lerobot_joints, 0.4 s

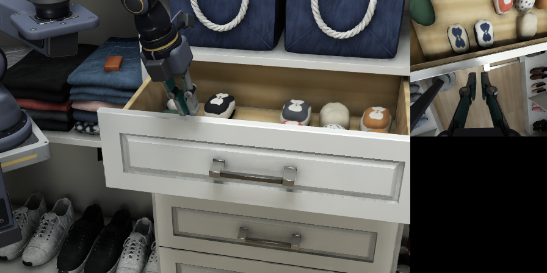R joints 2 9 -23 137 33 21 -91, 431 -107 1002, 33 0 -94, 57 -80 20, 9. Camera -36 -956 1486, 44 75 -49, 85 -52 -2
{"j1.pos": 1.8, "j2.pos": 9.1, "j3.pos": -23.0, "j4.pos": 136.5, "j5.pos": 33.4, "j6.pos": 20.6, "j7.pos": -91.1, "grip.pos": 9}

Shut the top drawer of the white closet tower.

{"j1.pos": 16.8, "j2.pos": 21.6, "j3.pos": -21.8, "j4.pos": 127.3, "j5.pos": 49.8, "j6.pos": 23.2, "j7.pos": -114.4, "grip.pos": 0}
